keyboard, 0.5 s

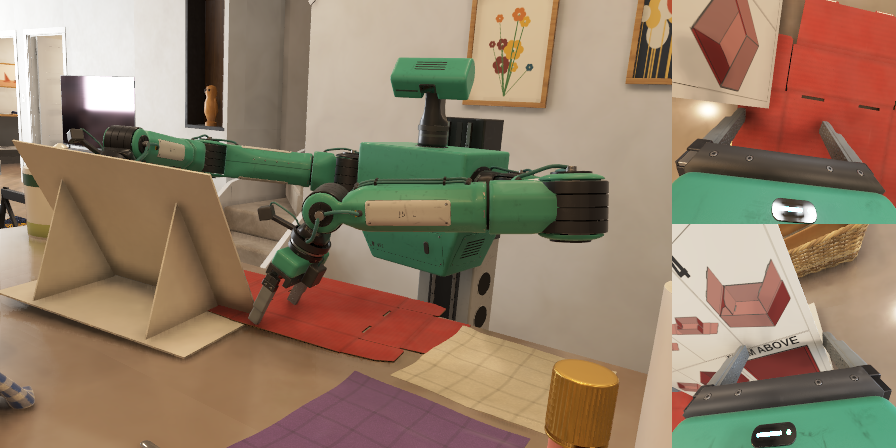R -468 228 1030, -16 65 -74, -86 28 42, 110. L -86 343 935, -39 90 20, 46 0 89, 110. Base. Camera 1286, 1 20 98, 100 -6 0

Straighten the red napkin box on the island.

R> d2 r2 s1 x1 L> f5
